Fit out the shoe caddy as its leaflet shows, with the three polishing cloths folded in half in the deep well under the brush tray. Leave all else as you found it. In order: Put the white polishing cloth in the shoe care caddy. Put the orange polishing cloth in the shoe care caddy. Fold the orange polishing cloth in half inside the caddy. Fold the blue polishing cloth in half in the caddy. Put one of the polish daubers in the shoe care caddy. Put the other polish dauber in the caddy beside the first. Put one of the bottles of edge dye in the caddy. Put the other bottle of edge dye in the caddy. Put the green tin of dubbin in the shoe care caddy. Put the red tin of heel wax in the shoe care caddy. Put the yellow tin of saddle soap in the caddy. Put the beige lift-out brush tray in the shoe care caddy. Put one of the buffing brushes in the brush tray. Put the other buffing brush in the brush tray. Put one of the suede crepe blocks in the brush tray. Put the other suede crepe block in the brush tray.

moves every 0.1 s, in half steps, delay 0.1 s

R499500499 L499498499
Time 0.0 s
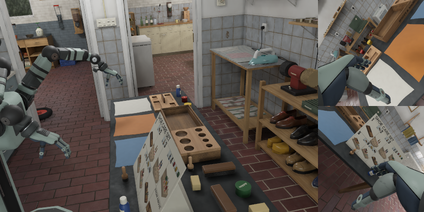C523 R394623448500600500600500509081t513490603i518589604m503590605r489590602e338549493 L412625658500600500400500490081t513510603i518411604m503411605r489410602e339560613

R499494499 L499492499
R497480500e501482499 L497480500e501484501
R497464500e503464500 L496464498e503466500
R496452498e503456500 L496450498e503458500
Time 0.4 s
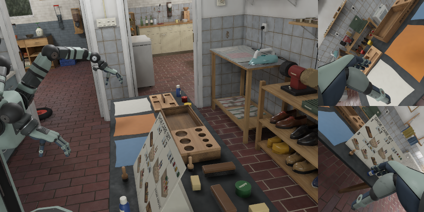C523 R394620448500600500600500509081t513490603i518589604m503590605r489590602e337548493 L412622658500600500400500490081t513510603i518411604m503411605r489410602e338559613

R496448498e500458500 L497446497e499458501
R499452499e500458500 L499452499e500460503
R499458499e501460499 L499458499e503462503
R499466499e506462497 L499464499e504464502
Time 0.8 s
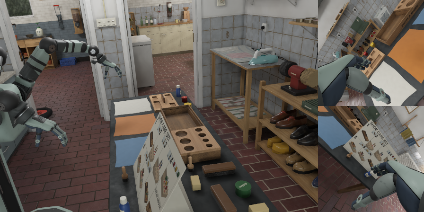C523 R394610448500600500600500509081t513490603i518589604m503590605r489590602e337538493 L412613658500600500400500490081t513510603i518411604m503411605r489410602e338549613

R499478499e510470499 L499476499e507472502
hold
hold
hold
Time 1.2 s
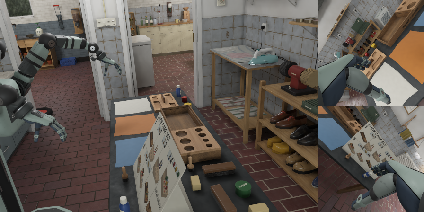C523 R394605448500600500600500509081t513490603i518589604m503590605r489590602e338532493 L412608658500600500400500490081t513510603i518411604m503411605r489410602e339543613

hold
hold
B501502500
B503506501
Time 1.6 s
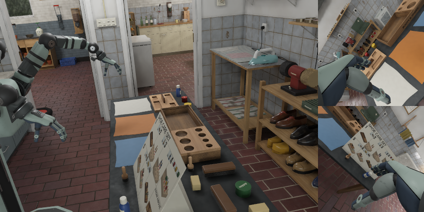C523 R394605448500600500600500509081t513490603i518589604m503590605r489590602e338532493 L412608658500600500400500490081t513510603i518411604m503411605r489410602e339543613

L499500501 B507513502
B511520503
B515527503
B519533504
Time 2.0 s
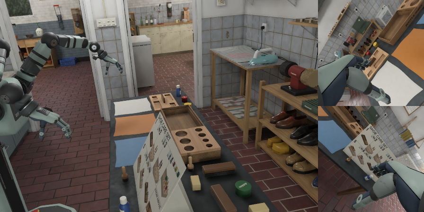C523 R396605453500600500600500509081t513490603i518589604m503590605r489590602e340532499 L414607663500600500401500490081t513510603i518411604m503411605r489410602e341543619

B522539505
B524544506
B526548506
B529552507
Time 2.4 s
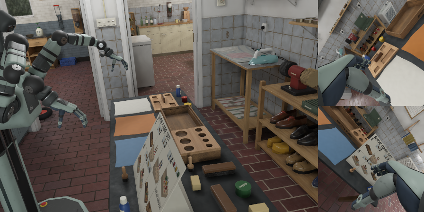C523 R407605476500600500599500511081t513490603i518589604m503590605r489590602e349532517 L421608686500600500401500488081t513510603i518411604m503411605r489410602e347543637

R497498503 B530556507
B532559507
B533560507
B534561508
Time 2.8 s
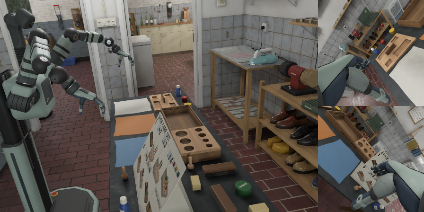C523 R419605505500600500599500513081t513490603i518589604m503590605r489590602e360532544 L429608715500600500401500486081t513510603i518411604m503411605r489410602e356543664

B534562508
B533561508
B532560508
B531557508
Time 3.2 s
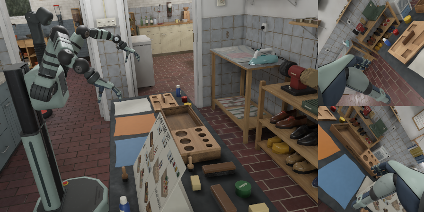C523 R431605533500600500599500515081t513490603i518589604m503590605r489590602e372532574 L436608744500600500401500484081t513510603i518411604m503411605r489410602e365543694

B530554507
B528551506
B526547506
B523542506
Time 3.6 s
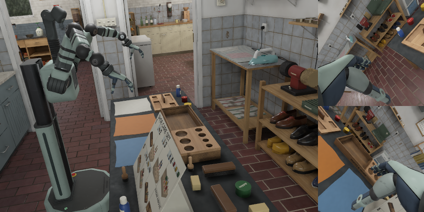C523 R443605565500600499598500517081t513490603i518589604m503590605r489590602e382532601 L443608776500600500402500482081t513510603i518411604m503411605r489410602e372543721

B520536505
B517531504
B514524503
B510518502
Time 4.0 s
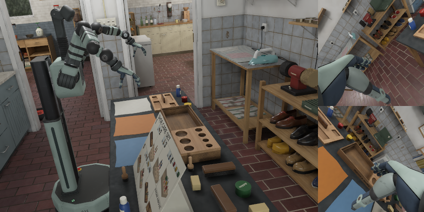C523 R450605584500600499598500519081t513490603i518589604m503590605r489590602e388532620 L446608794500600500402500480081t513510603i518411604m503411605r489410602e377543740

B506511501
hold
hold
hold
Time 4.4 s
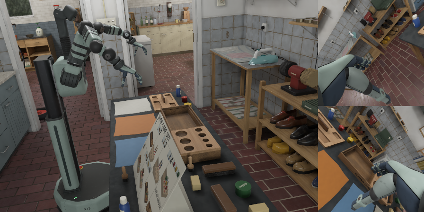C523 R451605588500600499598500519081t513490603i518589604m503590605r489590602e391532626 L447608799500600500402500480081t513510603i518411604m503411605r489410602e379543745

hold
hold
hold
hold
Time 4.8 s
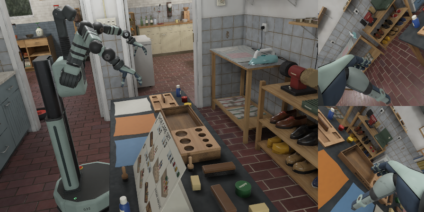C523 R451605588500600500598500519081t513490603i518589604m503590605r489590602e390532626 L447608798500600500402500480081t513510603i518411604m503411605r489410602e379543746

hold
hold
R499500499 L497498497
R501506501
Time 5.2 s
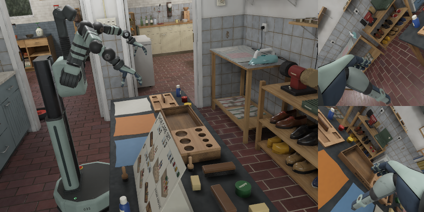C523 R451605588500600500598500519081t513490603i518589604m503590605r489590602e390532626 L447608798500600500402500480081t513510603i518411604m503411605r489410602e379543746

R503514506500502503500
R505522509503504506500e507504499
R508532512503504506500e507502493
R509542516503504509500e511504495
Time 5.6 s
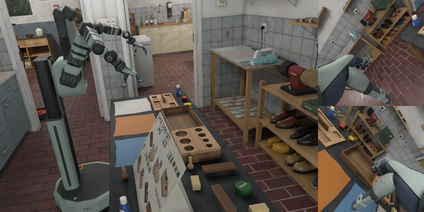C523 R453609590497600501598502517081t513490603i518589604m503590605r489590602e392533626 L447608798500600500402500480081t513510603i518411604m503411605r489410602e379543746

R509552524503506511500e517508498
R509560530503506511500e518510499
R508566534501506513500e520510498
R503570541501506513500e520512498
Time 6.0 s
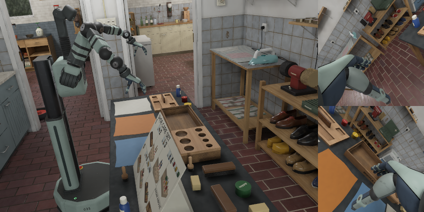C523 R455621596489599503599510513081t513490603i518589604m503590605r489590602e394534626 L447608798500600500402500480081t513510603i518411604m503411605r489410602e379543746

R499574548500506514500e520512498
R496576554500506514500e521514499
R490574559498506513500e521514499
R483574563495504513500e521514499
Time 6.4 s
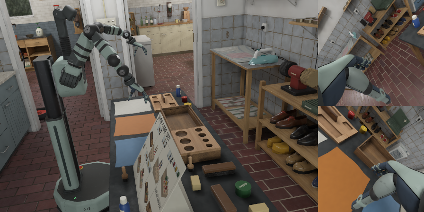C523 R455638607478598503597521509081t513490603i518589604m503590605r489590602e399536625 L447608798500600500402500480081t513510603i518411604m503411605r489410602e379543746

R478568567494502511500e521514499
R474562571494500508500e521516499
R468556574496498507500e521516499
R465546577496496504500e521516499
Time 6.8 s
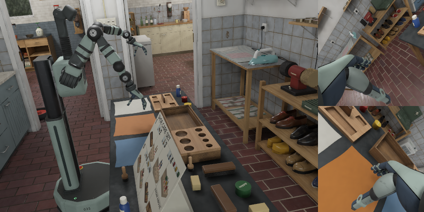C523 R449653622471596499595529506081t513490603i518589604m503590605r489590602e403539625 L447608798500600500402500480081t513510603i518411604m503411605r489410602e379543746

R465536577496496501500e518514499
R464526575496494498500e517514500
R466516571496492496500e516514499
R467506567497494491500e514514500
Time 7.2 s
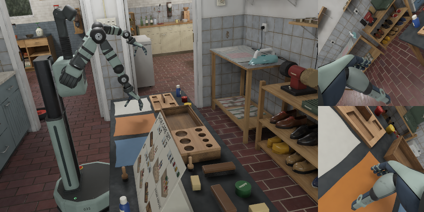C523 R442660639470595495595530509081t513490603i518589604m503590605r489590602e406542625 L447608798500600500402500480081t513510603i518411604m503411605r489410602e379543746

R470498561499494490500e513512502
R474490557499494487500e513512502
R479484553500496486500e513512502
R480480549502496484500e513512502
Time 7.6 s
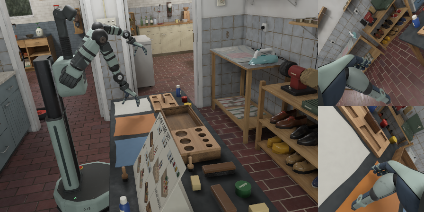C523 R436660653479597492597522513081t513490603i518589604m503590605r489590602e409545625 L447608798500600500402500480081t513510603i518411604m503411605r489410602e379543746

R485474545503496483500e510510502
R488472539506496483500e508510500
R489472535506496486500e507508499
R491474531507496487500e506506500
